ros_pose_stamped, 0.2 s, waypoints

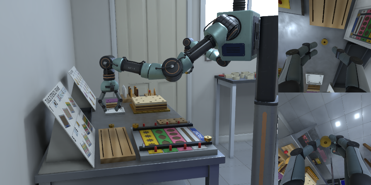R 527 -474 178, 6 0 -100, -93 -35 -6, 21, tips 0 -19 145, 12 19 147, -12 19 146. L 565 511 108, 0 0 -100, 73 69 0, 38, tips 0 28 146, 12 -27 146, -12 -27 146. Base. Camera -235 1571 450, 50 -84 -20, -86 -50 -3
right_pose: {position: {x: 0.5269, y: -0.4736, z: 0.1780}, orientation: {x: -0.822, y: 0.569, z: -0.025, w: 0.019}}
right_gripper: {position: 0.0207}
right_thumb: {thumb_x: 0.0000, thumb_y: -0.0186, thumb_z: 0.1453}
right_index: {index_x: 0.0115, index_y: 0.0191, index_z: 0.1466}
right_middle: {middle_x: -0.0115, middle_y: 0.0194, middle_z: 0.1463}
left_pose: {position: {x: 0.5653, y: 0.5108, z: 0.1082}, orientation: {x: -0.395, y: -0.919, z: -0.001, w: 0.001}}
left_gripper: {position: 0.0381}
left_thumb: {thumb_x: 0.0000, thumb_y: 0.0284, thumb_z: 0.1458}
left_index: {index_x: 0.0115, index_y: -0.0269, index_z: 0.1465}
left_middle: {middle_x: -0.0115, middle_y: -0.0267, middle_z: 0.1462}
base: {forward: 0.0000, left: 0.0000, turn_left: 0.000}

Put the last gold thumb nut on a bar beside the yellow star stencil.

right_pose: {position: {x: 0.5275, y: -0.4727, z: 0.1781}, orientation: {x: -0.822, y: 0.569, z: -0.023, w: 0.018}}
right_gripper: {position: 0.0071}
right_thumb: {thumb_x: 0.0000, thumb_y: -0.0050, thumb_z: 0.1401}
right_index: {index_x: 0.0115, index_y: 0.0072, index_z: 0.1426}
right_middle: {middle_x: -0.0115, middle_y: 0.0083, middle_z: 0.1425}
left_pose: {position: {x: 0.5656, y: 0.5118, z: 0.1074}, orientation: {x: -0.397, y: -0.918, z: 0.002, w: -0.001}}
left_gripper: {position: 0.0368}
left_thumb: {thumb_x: 0.0000, thumb_y: 0.0283, thumb_z: 0.1459}
left_index: {index_x: 0.0115, index_y: -0.0263, index_z: 0.1467}
left_middle: {middle_x: -0.0115, middle_y: -0.0268, middle_z: 0.1461}
base: {forward: -0.0001, left: 0.0007, turn_left: -0.018}
